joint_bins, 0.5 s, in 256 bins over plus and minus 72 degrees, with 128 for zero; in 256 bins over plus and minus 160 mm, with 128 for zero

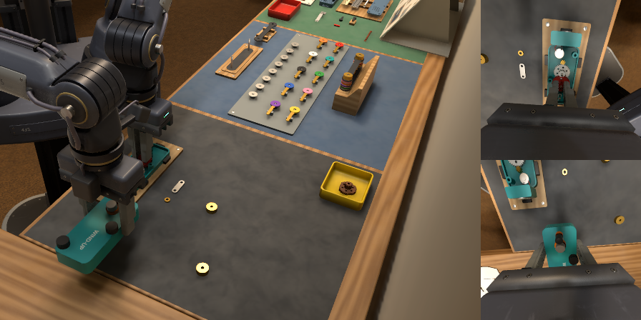R joints -9 66 42 55 -54 85 -85, 582 22 73, 0 0 -100, 74 67 0, 57. L joints -12 30 8 111 -31 50 -7, 409 115 39, 0 0 -100, -74 -67 0, 10. Torso joints 475. Base. Camera 1118 -32 643, -68 34 -65, 39 92 7

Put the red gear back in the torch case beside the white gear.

128 128 128 128 128 128 128 122 128 128 128 128 128 128 128 53 128 128 128 128
